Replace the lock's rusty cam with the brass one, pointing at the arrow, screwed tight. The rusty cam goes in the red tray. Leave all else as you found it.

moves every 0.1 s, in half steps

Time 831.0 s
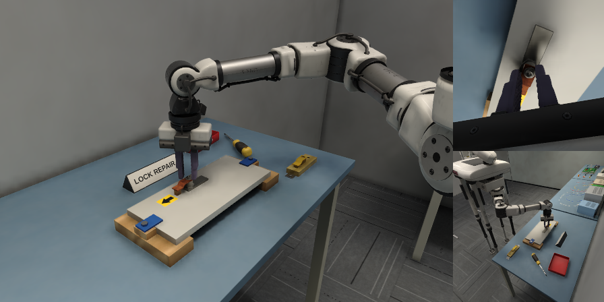C527 R479597413500600500598500480020e567530430

R500500500500616500500
R500500500500616500500
R500500500500616500500
R500500500500616500500
R500500500499616502500
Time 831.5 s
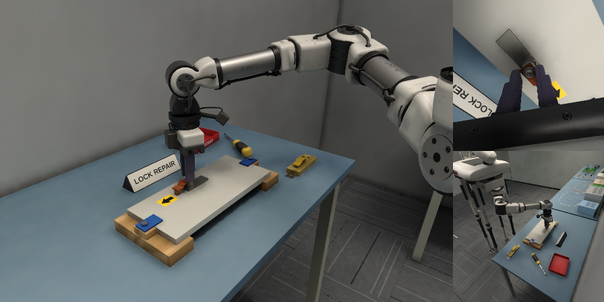C527 R479597413500600500532500405020e567525429

R500498500499616502500
R500498500500616500500
R500500500500616500500
R500500500500616500500
R500500500500616500500e498488496
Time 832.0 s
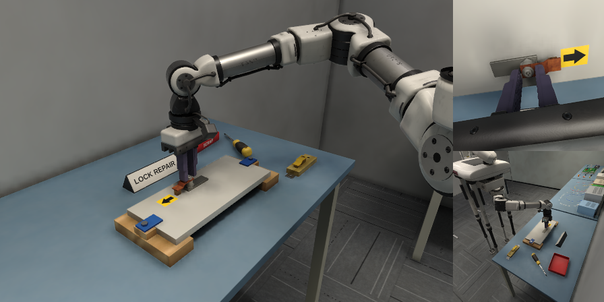C527 R479597413500600500434500425020e566519427

R500500500500616500500e501508503
R500502500500616500500
R500500500500616500500
R500498500500616500500e502502501
R500500500500614500496e504512505
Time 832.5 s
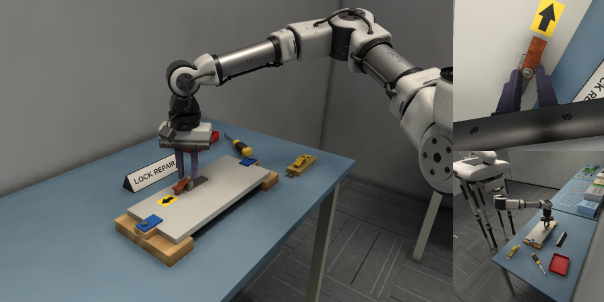C527 R479597413500600500402500519020e566519427

R502502501500602500500
R500500500500582500500
R498498499500548500496
R500500500500518500500
R500500500500502500497
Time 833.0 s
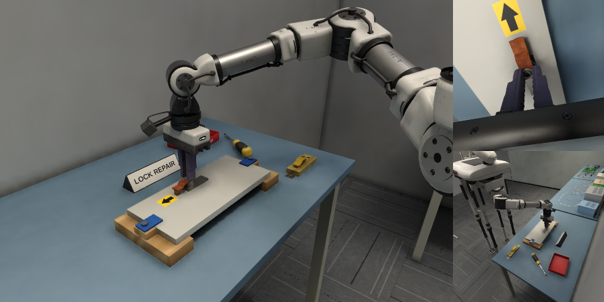C527 R479597413500600500429500571012e566517426

R500500500500500500500
R499500502500500500497
hold
hold
R499500502500468500500
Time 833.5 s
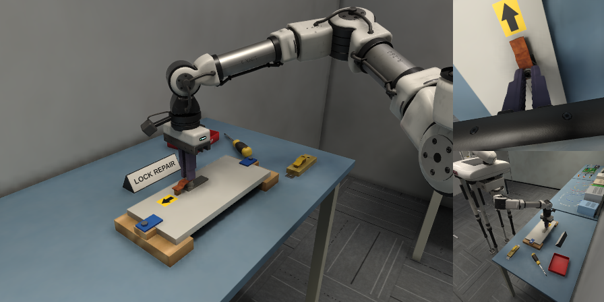C527 R479597413500600500430500571010e566517426

R499500502500436500500
R499500502500408500500
R499500502500392500500
R499500502502384501500
R499500502502382501500
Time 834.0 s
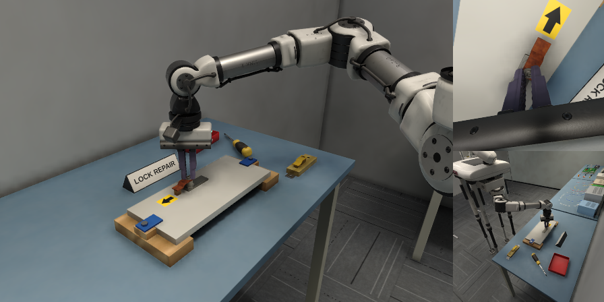C527 R479597413500600500401500489010e567522428

R497500501500382500500
R497500501500382500500
R497500501500382500500
R497500501500380500500
R497500501499382502500
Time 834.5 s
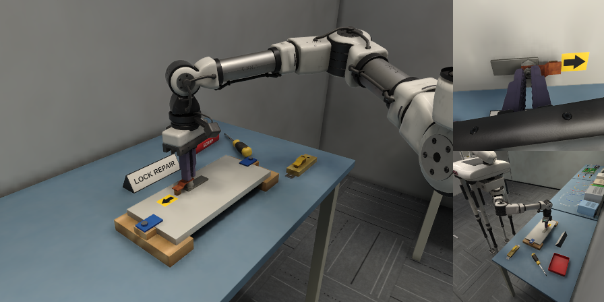C527 R480597413501600500459500409010e567527429

R497500501499382502500
R497500501499382502500
R497500501500382500500
R497500501500382500500
R496500499499382502500
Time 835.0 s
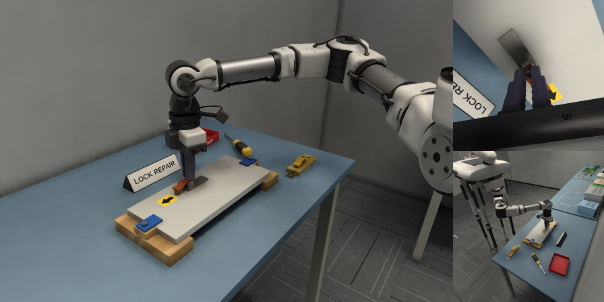C527 R480597413501600500558500419010e567532430

R496500499499382502500
R496500499499380502500
R497500501500380500500
R497500501500382500500
R498500499500382500500
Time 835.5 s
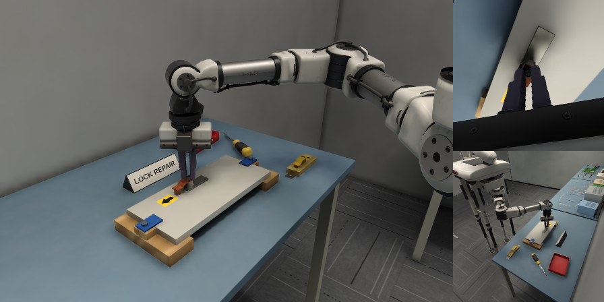C527 R479597413500600500600500510010e567535431

R498500499499382502500
R498500499500382500500
R498500499500382500500
R498500499500384500500
R498500499500386500506
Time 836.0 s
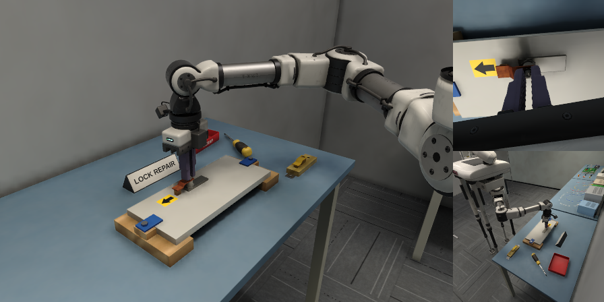C527 R479597413500600500542500591010e567538431

R498500499500398500500
R498500499500418500511
R500500500500452500500
R500500500500488500500
R500500500500530500500
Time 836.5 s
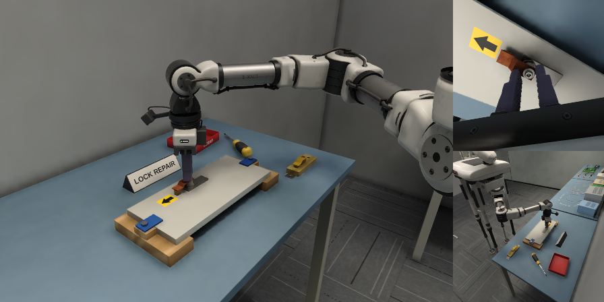C527 R479597413500600500497500600021e567539431

R500500500500562500500
R500500500500590500500e500500500
R500500500500608500500
R500500500500614500500
R500500500500616500500
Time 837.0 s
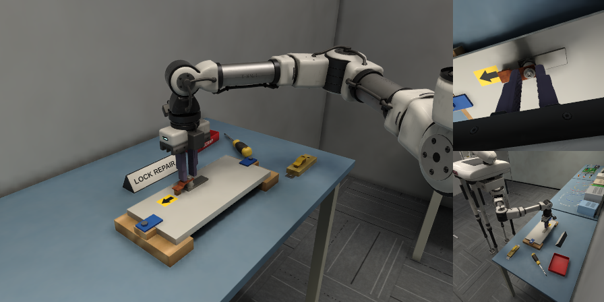C527 R479597413500600500575500566021e567538431

R500500500499616502500
R500500500499616502500
R502500501499616502500
R500500500500616500500
R500500500500616500500
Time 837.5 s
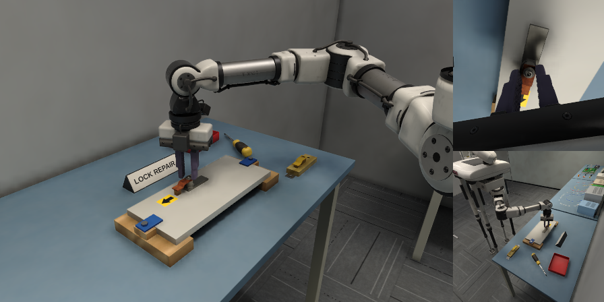C527 R479597413500600500595500469021e567535431

R500500500500616500500
R500500500500618500500e503492499
R500500500500618500500
R500500500500616500500
R500500500500616500500
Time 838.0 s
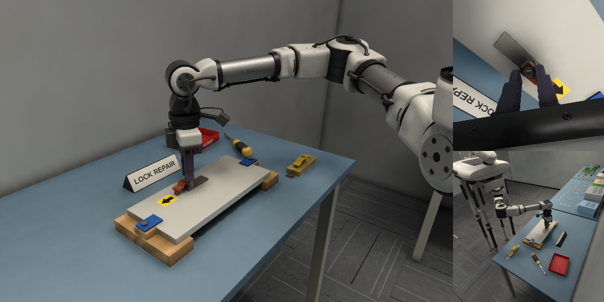C527 R479597413501600500521500402021e567532430

R500500500499616502500
R500500500501616503500
R500500500500616500500
R500500500500616500500
R500500500500616500500
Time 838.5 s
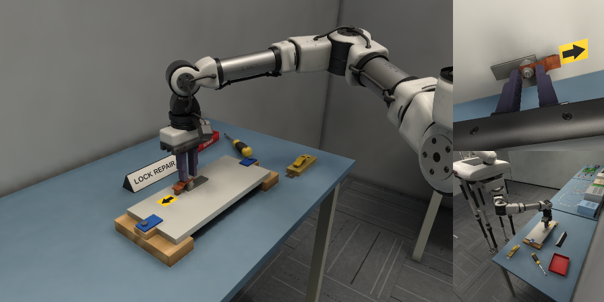C527 R479597413500600500426500433021e567527429

R500500500500616500500e496484495
R500500500500616500500
R500500500500616500500
R500500500500616500500
R500500500500614500497
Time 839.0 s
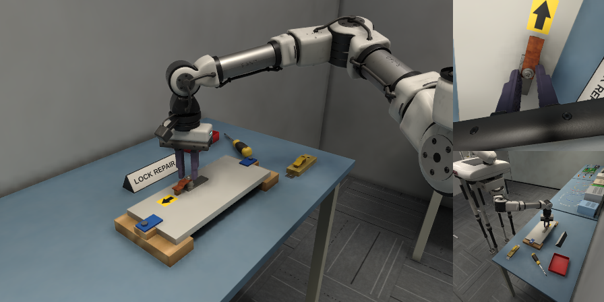C527 R479597413500600500405500530021e566521428

R500498500500602500500
R500500500500582500500
R500500500500548500497
R500500500500518500500
R500500500500502500497
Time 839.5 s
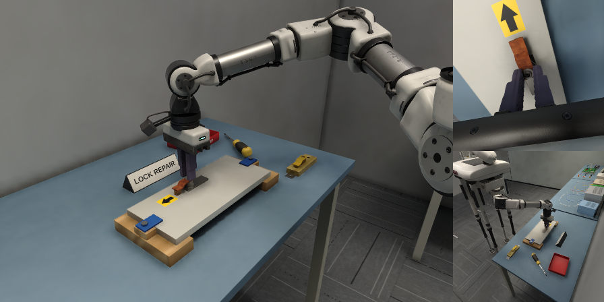C527 R479597413500600500430500571011e566517426

hold
R500500500500500500497
hold
R499500502
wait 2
R499500502500468500500
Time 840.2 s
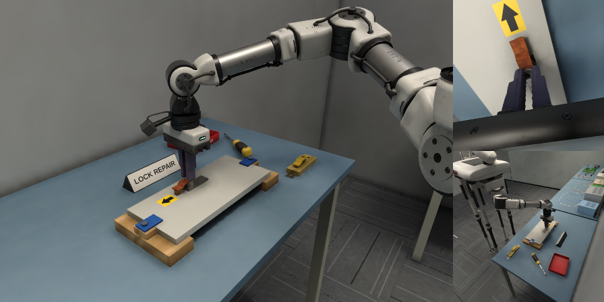C527 R479597413500600500430500571010e566517426

R499500502500436500500
R499500502499408502500e505528511
R499500502499392502500
R499500502502384501500
R499500502502382501500
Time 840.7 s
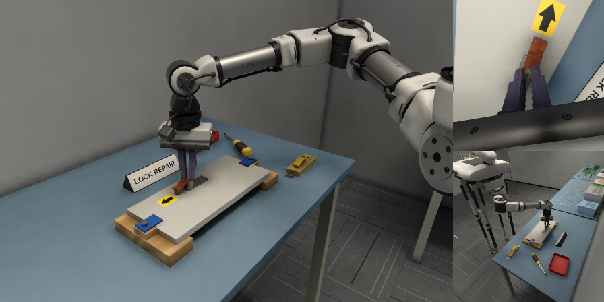C527 R479597413500600500400500500010e567523428

R499500502502382501500
R496500502500382500500
R496500502500382500500
R496500502500382500500
R496500502501382503500
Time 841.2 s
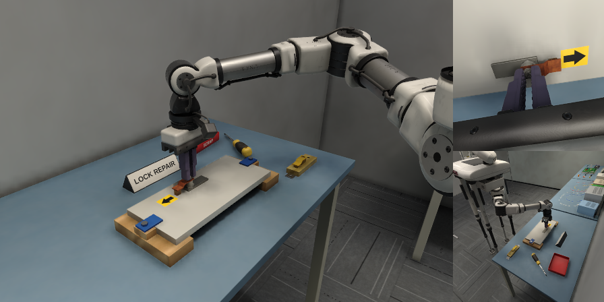C527 R480597413501600500450500413010e567528430

R496500502501382503500
R497500501499382502500
R497500501500382500500
R496500499502382501500
R496500499501382503500
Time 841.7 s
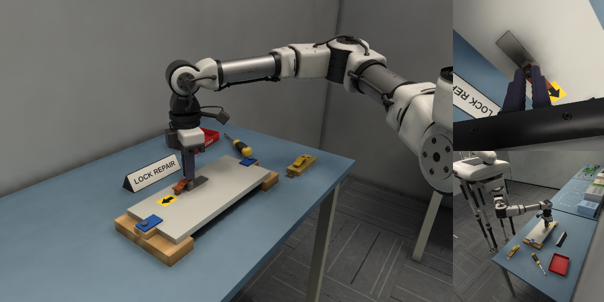C527 R480597413501600500550500413010e567532430

R496500499499382502500
R496500499500382500500
R496500499500382500500
R497500498500382500500
R497500498499382502500
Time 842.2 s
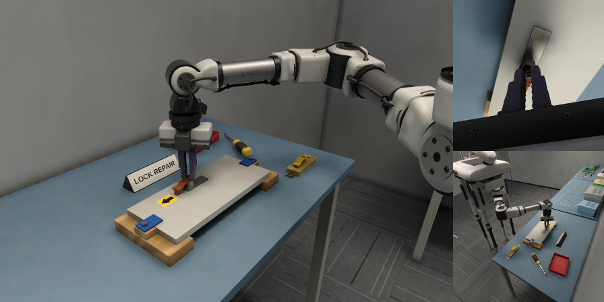C527 R479597413500600500599500489010e567535431

R498500499499382502500
R498500499500382500500
R498500499500384500500
R498500499500384500500
R498500499500386500506
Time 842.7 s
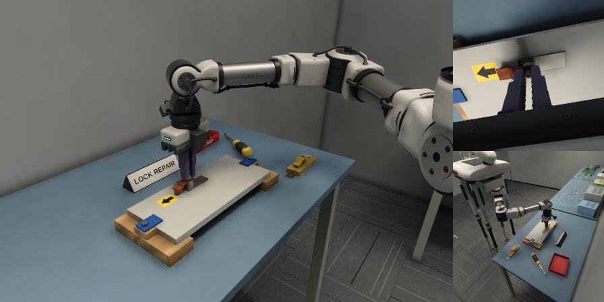C527 R479597413500600500551500586010e568538431

R498500499500398500500
R498500499500418500510
R498500499500452500500
R500500500500482500500
hold
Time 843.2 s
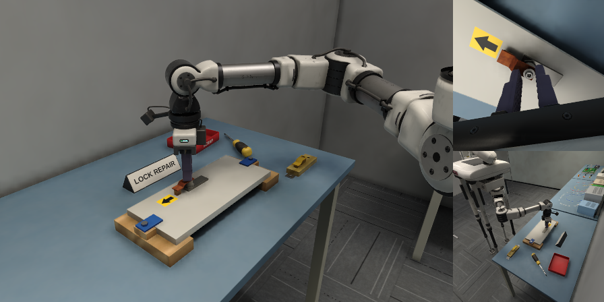C527 R479597413500600500494500600020e567539431

R500500500500506500500
R500500500500532500500
R500500500500562500500e500502500
R500500500500590500500
R500500500500606500500
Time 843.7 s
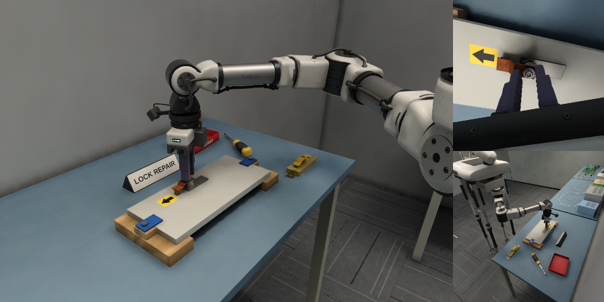C527 R479597413500600500533500594020e567539431

R500500500500614500500
R500500500499616502500
R500500500499618502500
R502500501500616500500
R500500500500616500500
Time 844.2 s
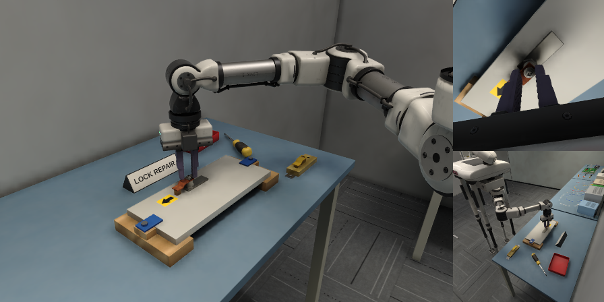C527 R479597413500600500598500520020e567536431

R500500500500616500500
R500500500500616500500e498492499
R500500500499616502500
R500500500499616502500
R500500500500616500500
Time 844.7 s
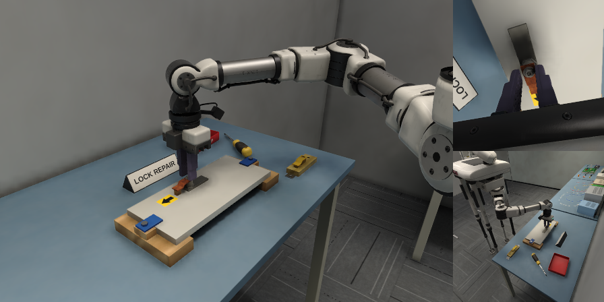C527 R479597413500600500567500426020e568533431

R500500500500616500500
R500500500500618500500
R500500500500618500500
R500500500500616500500e499488497
R500500500500616500500
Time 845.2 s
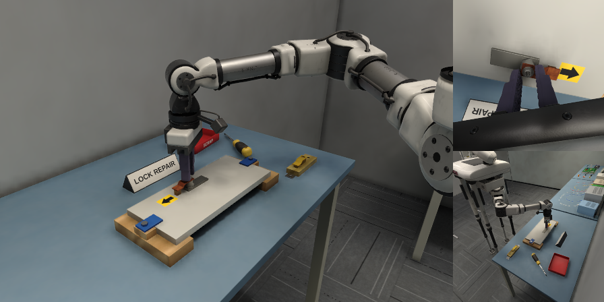C527 R479597413500600500469500405020e567529430

R500500500500616500500
R500500500500616500500
R500500500500616500500
R500500500500616500500
R500500500502614501497
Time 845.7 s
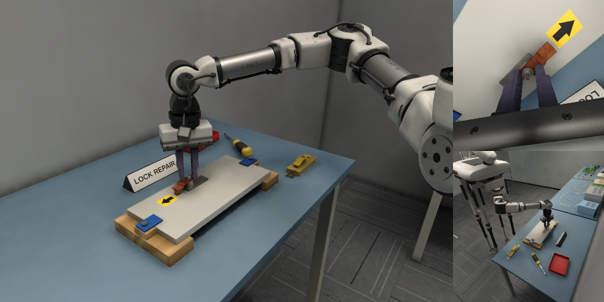C527 R479597413500600500402500479020e567524428

R500500500502600501500e502486497
R500500500500582500500
R500500500500548500500
R500500500500518500500
R500500500500502500497
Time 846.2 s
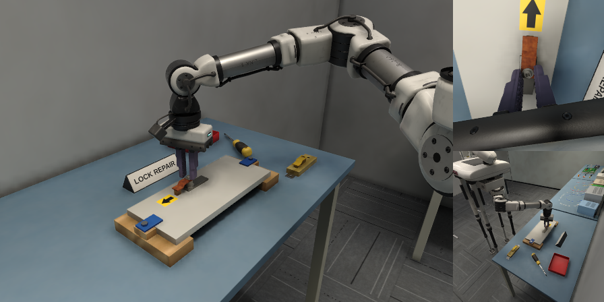C527 R479597413500600500407500537017e566521428

hold
R500500500500500500497
hold
R497500501499500502497
hold
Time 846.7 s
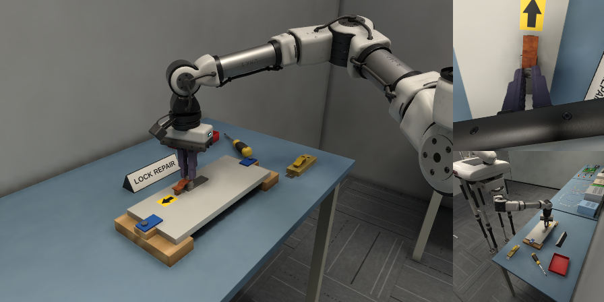C527 R479597413500600500407500537010e567521428

hold
R497500501500468500500
R497500501500434500500
R497500501500406500500
R497500501502392501500
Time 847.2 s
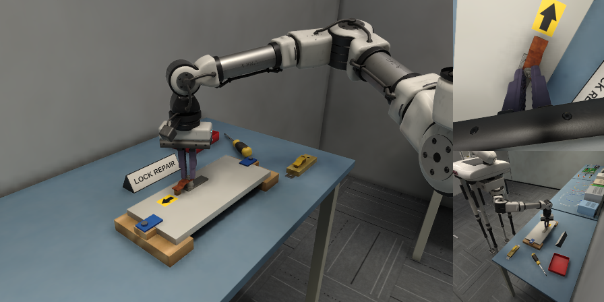C527 R479597413501600500400501499010e567524428

R497500501502384501500
R497500501500382500500
R497500501500382500500
R497500501499382502500
R497500501499382502500
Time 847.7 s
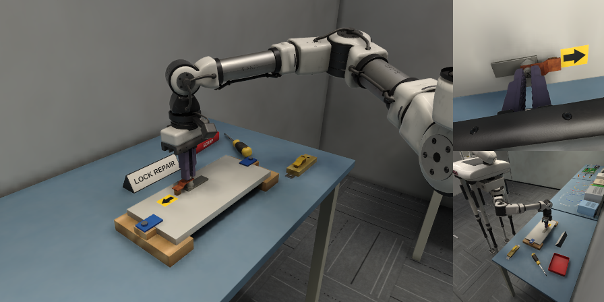C527 R479597413500600500450500414010e567528430

R497500501500382500500
R497500501500382500500
R497500501500382500500
R497500501499382502500
R497500501499382502500
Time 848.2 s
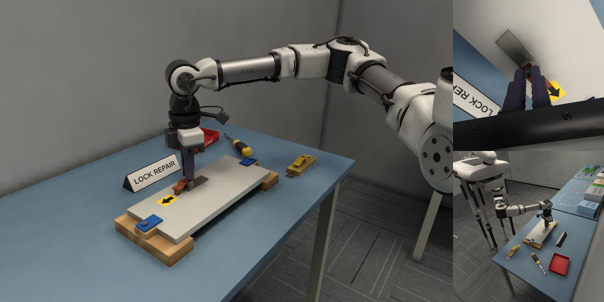C527 R479597413501600500549500413010e567533430

R497500501500382500500
R497500501500382500500
R497500501499382502500
R497500501499382502500
R497500501500382500500
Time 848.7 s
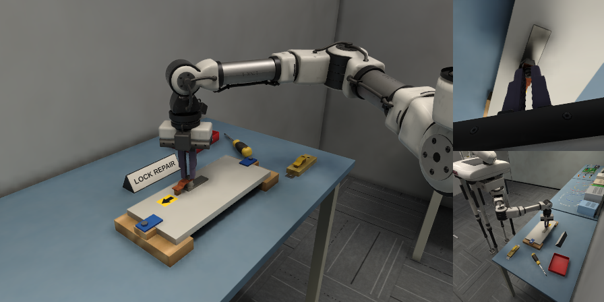C527 R479597413500600500600500499010e567536431

R497500501500382500500
R497500501499384502500
R497500501499384502500
R497500501502382501500
R497500501502384501509
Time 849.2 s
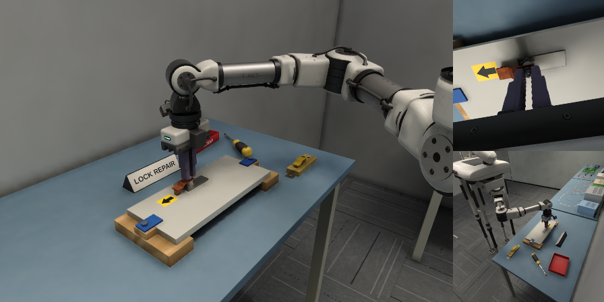C527 R480597413500600500552500586010e567538431

R497500501500396500500
R497500501500416500514
R497500501500450500500
R500500500500480500500
hold
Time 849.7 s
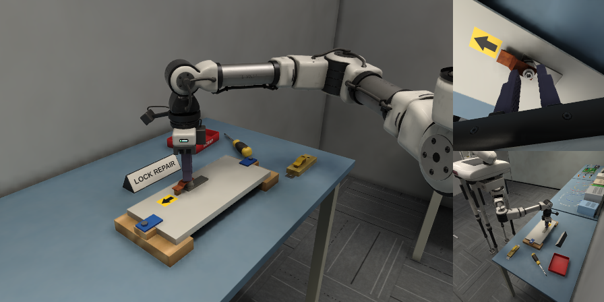C527 R479597413500600500494500600024e567539431

R500500500500506500500
R500500500500532500500
R500500500500562500500
R500500500499590502500
R500500500499606502500e500500500
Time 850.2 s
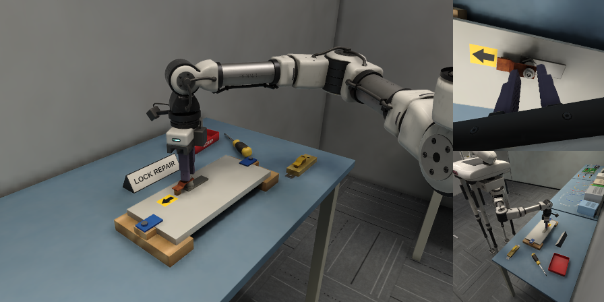C527 R479597413500600500533500594024e567538431

R500502500500614500500
R500502500500616500500
R500500500500616500500
R500500500500616500500
R500500500500616500500
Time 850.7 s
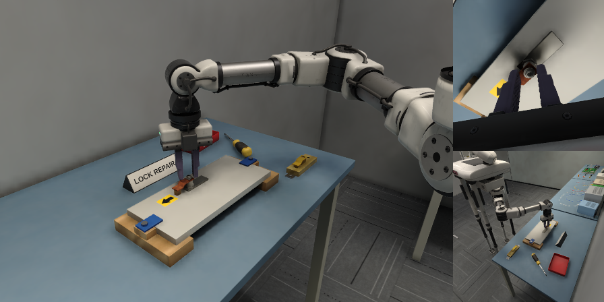C527 R479597413500600500598500520024e567537431

R500500500499616502500
R500500500499616502500
R500500500500616500500
R500500500500616500500e497490498
R500500500500616500500
